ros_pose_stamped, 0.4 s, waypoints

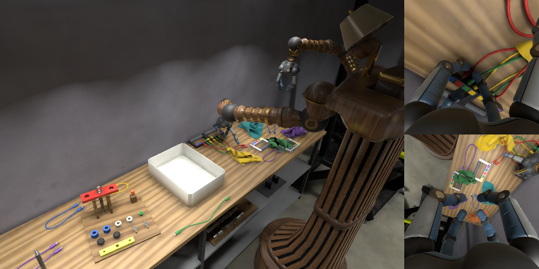R 536 -125 486, 0 0 -100, 98 -20 0, 44, tips 0 -32 178, 31 0 179, 0 31 178, -32 0 179. L 802 131 36, 0 0 -100, -99 -15 0, 162, tips 0 147 155, 19 0 179, 0 -34 132, -14 0 179. Base. Camera -479 1331 1170, 66 -52 -54, -59 -81 5
right_pose: {position: {x: 0.5363, y: -0.1253, z: 0.4864}, orientation: {x: 0.776, y: 0.631, z: 0.001, w: 0.002}}
right_gripper: {position: 0.0435}
right_thumb: {thumb_x: 0.0000, thumb_y: -0.0317, thumb_z: 0.1785}
right_index: {index_x: 0.0315, index_y: -0.0001, index_z: 0.1786}
right_middle: {middle_x: 0.0002, middle_y: 0.0314, middle_z: 0.1785}
right_ring: {ring_x: -0.0317, ring_y: -0.0001, ring_z: 0.1787}
left_pose: {position: {x: 0.8023, y: 0.1306, z: 0.0356}, orientation: {x: -0.757, y: 0.654, z: 0.001, w: 0.001}}
left_gripper: {position: 0.1621}
left_thumb: {thumb_x: 0.0000, thumb_y: 0.1474, thumb_z: 0.1553}
left_index: {index_x: 0.0192, index_y: 0.0003, index_z: 0.1791}
left_middle: {middle_x: 0.0000, middle_y: -0.0343, middle_z: 0.1320}
left_ring: {ring_x: -0.0144, ring_y: 0.0001, ring_z: 0.1791}
base: {forward: 0.0000, left: 0.0000, turn_left: 0.000}

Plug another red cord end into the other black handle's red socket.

right_pose: {position: {x: 0.5364, y: -0.1254, z: 0.4863}, orientation: {x: 0.776, y: 0.631, z: 0.000, w: 0.002}}
right_gripper: {position: 0.0436}
right_thumb: {thumb_x: 0.0000, thumb_y: -0.0318, thumb_z: 0.1785}
right_index: {index_x: 0.0313, index_y: -0.0001, index_z: 0.1788}
right_middle: {middle_x: 0.0002, middle_y: 0.0315, middle_z: 0.1785}
right_ring: {ring_x: -0.0318, ring_y: 0.0000, ring_z: 0.1787}
left_pose: {position: {x: 0.8062, y: 0.1385, z: 0.0231}, orientation: {x: -0.742, y: 0.670, z: -0.003, w: 0.000}}
left_thumb: {thumb_x: 0.0000, thumb_y: 0.1483, thumb_z: 0.1547}
left_index: {index_x: 0.0194, index_y: 0.0002, index_z: 0.1791}
left_middle: {middle_x: 0.0000, middle_y: -0.0346, middle_z: 0.1325}
left_ring: {ring_x: -0.0143, ring_y: 0.0001, ring_z: 0.1791}
